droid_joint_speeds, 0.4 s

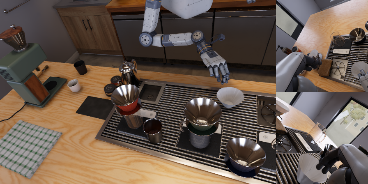R joints -4 23 -38 115 -39 -58 63, 437 -115 95, 47 -7 -88, 88 -10 47, 25, tips 15 27 124, 24 67 126, 6 67 125, -10 41 66, -21 39 60. L joints 114 13 -79 109 -100 102 -87, 381 -44 417, 0 0 -100, -100 0 0, 96, tips 15 12 123, 21 -106 124, 4 -106 125, -13 -107 122, -28 -104 102. Torso joints 817. Camera 913 -586 702, -71 14 -69, 38 90 -20

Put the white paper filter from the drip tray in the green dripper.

[0.03, -0.03, 0.01, -0.14, -0.03, 0.09, 0.05, 0.74, 0.000, 0.000, 0.000, 0.000, 0.000, 0.000, 0.000, 0.000, 0.000, 0.000, 0.000, 0.000, 0.000, 0.000, 0.000, 0.00, 0.00, 0.00, 0.00, 0.00, 0.00, 0.00, 0.00, 0.000, 0.000, 0.000, 0.000, 0.000, 0.000, 0.000, 0.000, 0.000, 0.000, 0.000, 0.000, 0.000, 0.000, 0.000, 0.000]
